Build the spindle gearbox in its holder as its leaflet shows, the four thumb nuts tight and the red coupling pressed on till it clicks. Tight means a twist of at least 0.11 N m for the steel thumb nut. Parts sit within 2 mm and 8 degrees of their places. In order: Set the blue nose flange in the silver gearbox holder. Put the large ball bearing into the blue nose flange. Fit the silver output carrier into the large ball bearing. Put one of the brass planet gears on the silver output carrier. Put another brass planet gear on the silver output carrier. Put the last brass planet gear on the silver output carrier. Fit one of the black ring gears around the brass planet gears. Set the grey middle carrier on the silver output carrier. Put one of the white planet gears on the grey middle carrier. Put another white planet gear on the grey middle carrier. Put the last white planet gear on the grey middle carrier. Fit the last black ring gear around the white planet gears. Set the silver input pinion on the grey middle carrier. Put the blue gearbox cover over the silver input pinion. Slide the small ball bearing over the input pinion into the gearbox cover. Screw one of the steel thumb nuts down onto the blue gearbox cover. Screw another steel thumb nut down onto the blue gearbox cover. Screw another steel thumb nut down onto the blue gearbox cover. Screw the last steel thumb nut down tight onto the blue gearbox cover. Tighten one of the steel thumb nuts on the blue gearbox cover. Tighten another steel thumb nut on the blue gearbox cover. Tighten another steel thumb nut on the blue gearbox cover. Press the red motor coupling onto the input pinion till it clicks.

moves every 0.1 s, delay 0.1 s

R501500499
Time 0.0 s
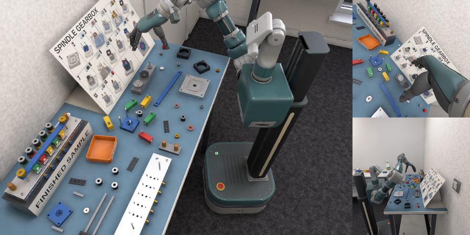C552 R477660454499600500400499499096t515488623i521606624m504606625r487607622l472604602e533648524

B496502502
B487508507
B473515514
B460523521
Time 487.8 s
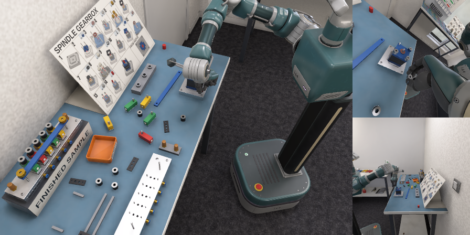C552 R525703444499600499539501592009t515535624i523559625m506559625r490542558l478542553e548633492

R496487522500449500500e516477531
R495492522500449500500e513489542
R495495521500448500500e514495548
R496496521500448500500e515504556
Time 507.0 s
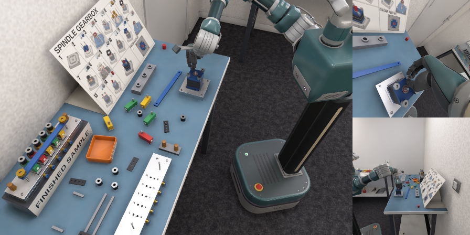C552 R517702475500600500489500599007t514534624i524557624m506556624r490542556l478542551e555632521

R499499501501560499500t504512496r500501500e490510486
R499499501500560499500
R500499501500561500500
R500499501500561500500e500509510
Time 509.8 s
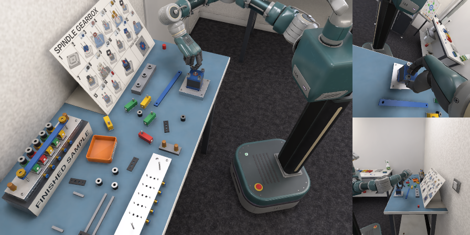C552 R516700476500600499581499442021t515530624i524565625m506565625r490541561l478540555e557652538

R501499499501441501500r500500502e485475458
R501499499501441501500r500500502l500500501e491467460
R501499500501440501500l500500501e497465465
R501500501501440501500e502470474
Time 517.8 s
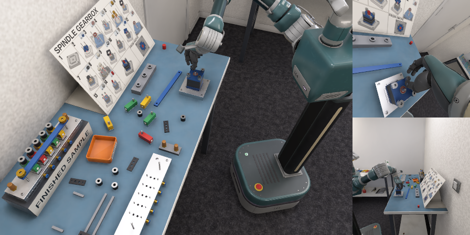C552 R517701475500600500456500590021t515529625i524564625m506565625r490540566l479539559e559630526

R503500499499441501500
R502501499499441501500t500502499i500499500e533524552
R501502499499441500500t500507498i499497499m500498499r500500499l500500499
R501502499498443500500t500503500i500498500m500498500r499500500l500499500
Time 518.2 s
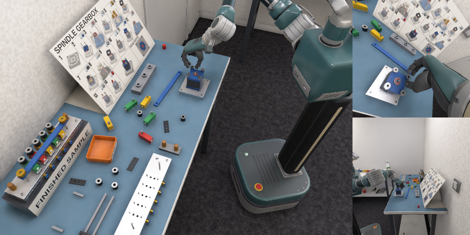C552 R517701476500600500404500529020t515530625i524564625m506565625r490540566l479539559e569637546

R501503499498447501500t500503500i500496500m500496500r500500501e529529533
R500503499498454501500i500496500m500497501r500500501l500500501
R500501499498471501500t500503500i500495500m500496500
R500500499498488500500i499500500m500496500
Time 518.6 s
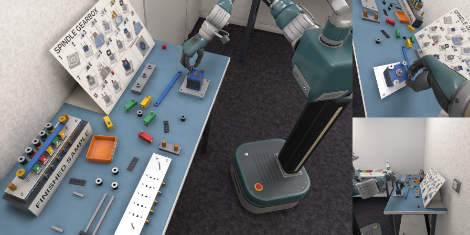C552 R517702476500600501410500457012t515534624i524560625m506561625r490540566l479539560e580647558

Rt500501500i500499500m500499500
Rt500505498i499497499m500499499r500500498l500500499
Rt500507497i500496498m500498498r500500497l501500497
Rt500505498i500497499m500498499r500500497
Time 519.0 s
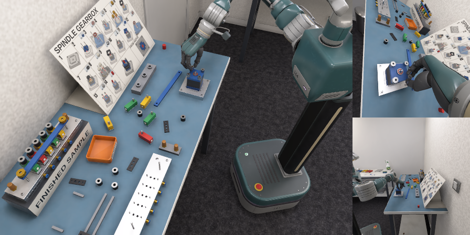C552 R517702476500600500415500448010t516535624i523559625m506560625r490540565l478539559e581649560

Rt500506498r500500497l501500497
R501500500501510500500i499497499r500500497
R502500500501528499500t500507498m500497499r500500497l500500498e489501493
R502500499501544499500i499496499r500500497l500500498
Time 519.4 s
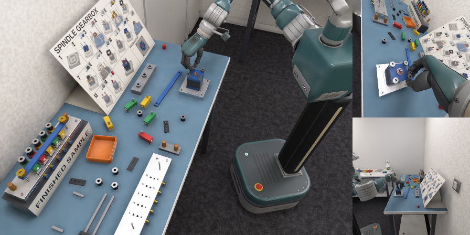C552 R517702476500600500410500455009t516535623i524559625m506559625r490540562l479539556e581648559

R501501499501554500500i499495499l500501498
R500500500502558500500t501507498i499494498m500496498r500501497l500501498
R500500500502560500500t501508498l500501498e464476456
R499500501502560499500l500501498
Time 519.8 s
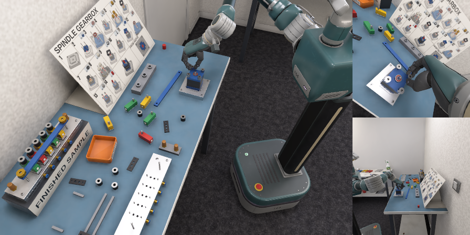C552 R517702475500600499404500527007t515536623i524558625m507558624r490541558l479540553e570644550

R500500501502560500500i499496499m499498500r500501498
R500500501502560500500t502510497l500501499e475483452
R500500501501560500500e481482453
R500499501501561499500r499502499e487482457
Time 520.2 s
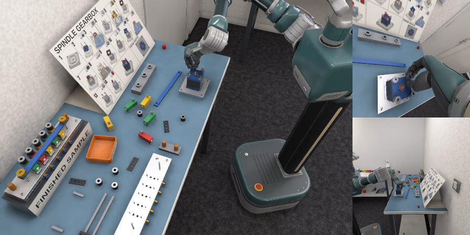C552 R517702475500600500453500589008t514534624i524557625m506557624r490542556l478541551e558637531

R500500502501561499500t503511496i499498499m500500499e490487463
R499499502501560499500t503511497
R499499501500560500500
R499499501500560500500e492511492
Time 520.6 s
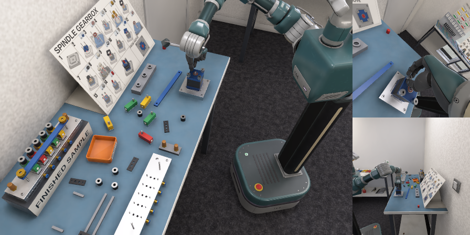C552 R517702475500600500533500594008t514535624i523557625m506558624r490543556l478542551e553631516

R500499501500561500500m500498500
R500499501500561500500t504510497
R500499501500560500500t504510497i499496499m500496499
R500499501500560500500
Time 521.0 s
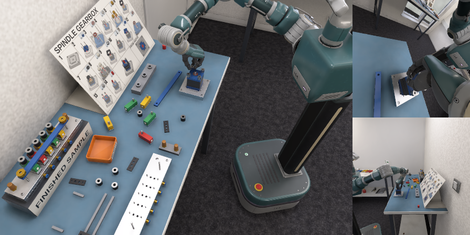C552 R516703475500600501592500540007t514536624i523557625m506559625r490543556l478542551e551635515

R500499501500560500500
R501499501499561500500
R501499501499561500500e521513548
R501499500499561501500e526517553
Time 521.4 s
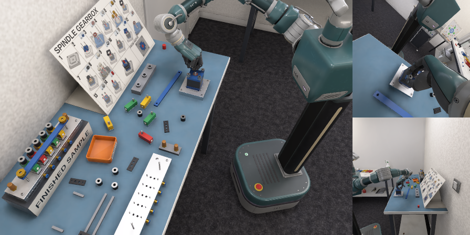C552 R517703476501600501592500460007t515537624i523558625m506559625r490543556l478542551e555638526

R501499500499560501500e531517552
R501499500500560501500e536513548
R501499499499561500500e538512544
R501499499499560501500
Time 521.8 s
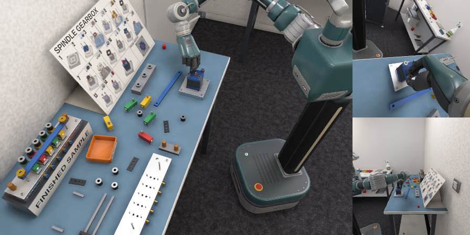C552 R517703476501600502534501406007t515537624i523558625m506559625r490543556l478542551e566643545

R501499499499556501500
R501499498499551501500i499494498m500495498
R500499498499537501500t501504499i500497499m500498499
R500499498499517501500t499500500i500501500m500501500
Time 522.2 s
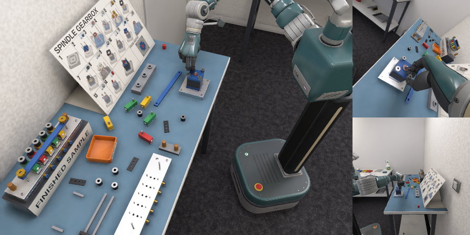C552 R517703476501600501462501408007t516536624i523558625m506558625r490543556l478542551e579642556

R500499499500491501500t500499500m500502500e496516503
R500497499500468501500i500502500m500502500e484531500
R500497501500452500500i500501500m500501500
R499495500499444500500t500500499i500501500m500501500
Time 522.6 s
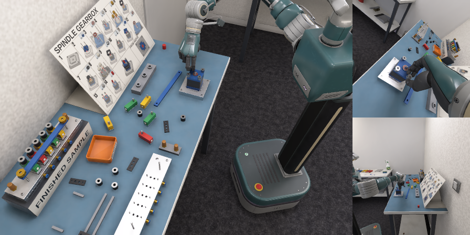C552 R517702476500600501479501402011t516534624i524560626m506561625r490543556l478542551e578646557

R500494499499441501500t500497499i499503499m500504500
R501495499499440501500t500497500i499503499m500503500
R501496499499440500500
R501498498499439500500t499498500r500498502l500499502
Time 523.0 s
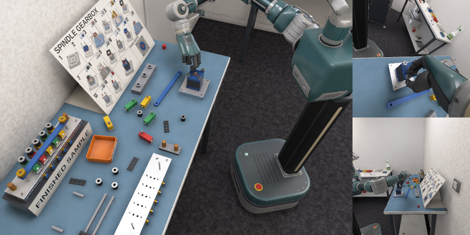C552 R516701476499600500556501417017t516532623i523564625m506564625r490543556l478542551e565650547

R500499498500439500500t499498500m500501500r500499504l501498503
R501499499500439500500t499498501r500498507l501498505e474497457
R501499499500440500500t500498501i501499500m501501500l500499503e481485458
R502499498500440500500r500500504l500500502e490469459
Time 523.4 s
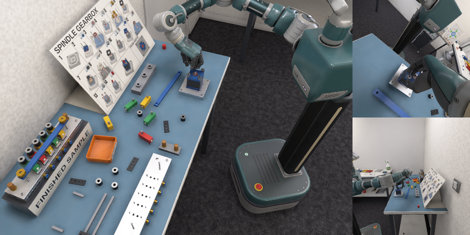C552 R516701476500600499599500485020t515530624i523565625m506565625r490541561l479539555e553650530

R502499499500440500500r500500502l500500502e496466464
R502499499500440501500r500500502e500470472
R502500500500440501500l501500502e503476483
R502500500500440501500r500500502e507476490
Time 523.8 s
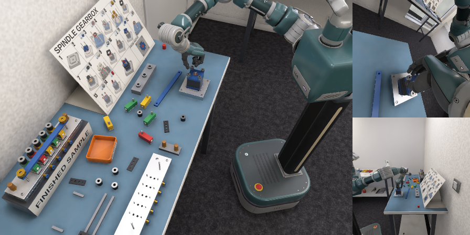C552 R516701475500600499578501562021t515529624i524564625m507565625r490541565l478539558e551638517

R502499500501440500500r500499501l501500501
R503499499501441500500l500500501e511486509
R502500499500441500500
R502500500499441500500e516493527
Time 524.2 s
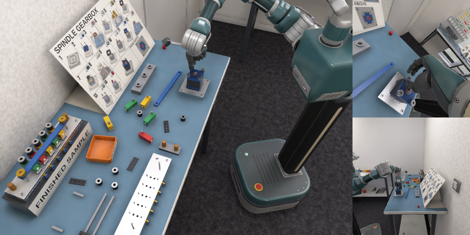C552 R517701475500600500508500600021t515529624i524564625m507565625r490540566l479539559e554631517

R502500499499440500500
R503500499499440500500
R503500499499441501500
R502500499499441501500
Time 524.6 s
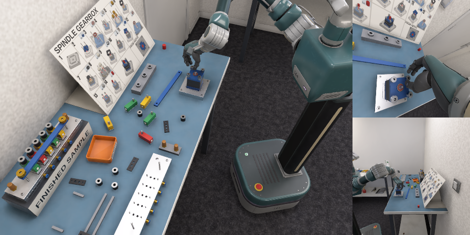C552 R517701475501600500432501573021t515529624i524564625m507565625r490540566l478539559e561630530

R502500498499441501500t500501500i500501500
R502502498499440500500t500505499i499499500m500498500r500500499
R501503499498442500500t500502500i500500501m500499500r500501500
R501503500498447501500t500504500i500496500m500496500e529530534
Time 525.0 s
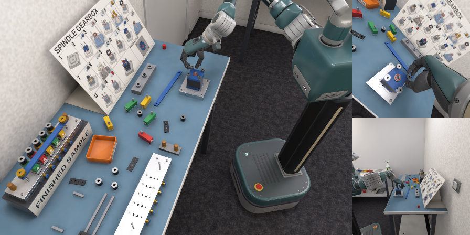C552 R517701476501600501400501500018t515532624i524564625m507564625r490540565l478539559e572639549

R500502500498453501500i500495500m500496500r500500501
R500501499498469501500t500504500i500494500m500496500
Rt500504500i500497500m499500500
Rt500502499i500499499m500499499r500500499
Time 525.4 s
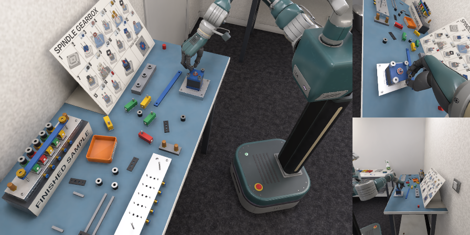C552 R517702476499600501415500448011t516534624i524560626m507560625r490540566l478539559e581648559

Rt500507498i499498499m500497499r500500497l501500498
Ri499498499m500497499
R501499499500500500500t500507498i499497499m500497499r500500497l501500497
Ri500496499m500497499r500500497
R501500499500508500500r500500497l500500498
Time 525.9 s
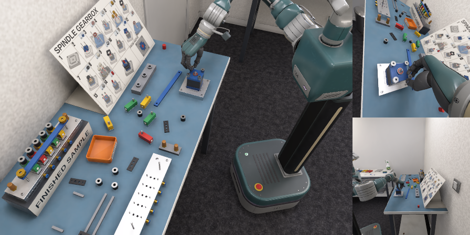C552 R517702476500600500415500448009t515536624i523559625m506560625r490540563l479539557e581648560

R501500499501526499500r500500497l500500498e490501494
R501500499501543499500i499497499r500500497l500500498
R501501499501553499500t501508498i499496499m500497499r500501497l500501498
R500500500502557500500m500496499l500501498
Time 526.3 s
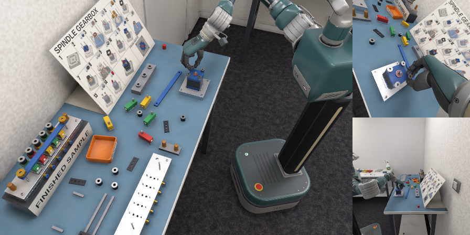C552 R517703476501600500401500485008t514536624i524559625m506559625r490540559l479540554e577648557

R500500500502559500500t502510497i499495499r500501498l500501498e464475455
R499500501502560500500t502510497r500501498
R499500501502561500500l500501499
R499500501501561499500r500501499l500501499e473488452
